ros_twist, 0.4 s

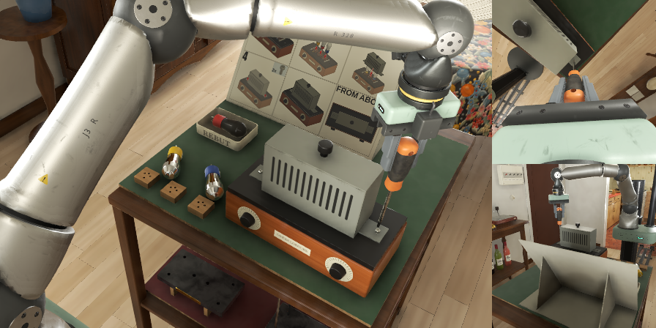R 561 -300 272, -1 1 -100, 72 -69 -1, 31. Camera -85 -407 794, 64 38 -67, 54 -84 3

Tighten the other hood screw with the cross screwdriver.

twist: {linear: {x: -0.002, y: -0.002, z: -0.001}, angular: {x: 0.00, y: -0.02, z: 2.16}}
gripper: {position: 0.022}
